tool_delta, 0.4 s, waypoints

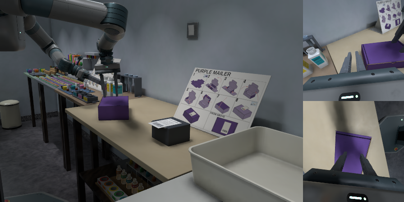R -218 266 1322, 7 100 4, -99 8 -11, 54. L -289 245 1534, 89 46 8, 11 -3 -99, 16. Base. Camera 386, 0 22 98, 100 0 0

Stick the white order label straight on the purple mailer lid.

R671446485535487479500 L500500500 B500500500
